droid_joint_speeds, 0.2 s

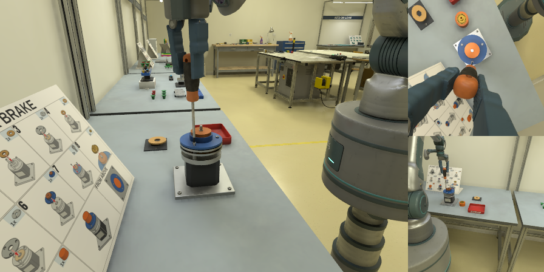R joints -30 31 80 -1 70 -31, 555 295 299, -2 -3 -100, -88 48 0, 31. Torso joints 244. Base. Camera 437 813 376, 18 -91 -38, -98 -19 0

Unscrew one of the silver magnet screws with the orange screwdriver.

[0.01, -0.10, 0.18, -0.05, -0.14, -2.12, 0.76, 0.000, 0.000, 0.000, 0.00]
